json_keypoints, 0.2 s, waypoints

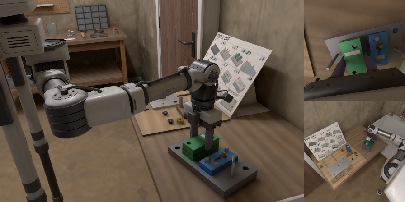R 642 -305 66, 0 0 -100, 24 -97 0, 50. Base. Camera 305 -868 519, 28 86 -43, 94 -33 -5
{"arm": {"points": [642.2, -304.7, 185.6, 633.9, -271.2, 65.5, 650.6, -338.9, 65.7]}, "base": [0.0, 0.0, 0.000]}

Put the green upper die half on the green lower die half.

{"arm": {"points": [641.4, -304.1, 182.3, 634.4, -275.5, 62.2, 648.7, -333.5, 62.4]}, "base": [-0.2, -0.1, 0.000]}
